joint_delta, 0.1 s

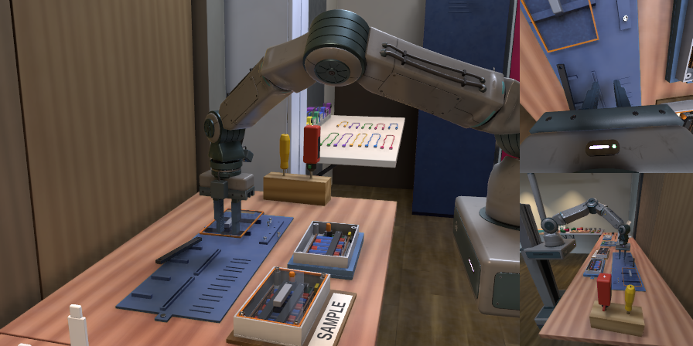R joints -22 66 -52 85 56 59 57, 641 -88 65, -1 0 -100, -98 19 1, 27. Torso joints 591. Base. Camera 326 1020 470, 21 -95 -24, -98 -21 0

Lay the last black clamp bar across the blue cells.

R533547504366488549587500 B500500500
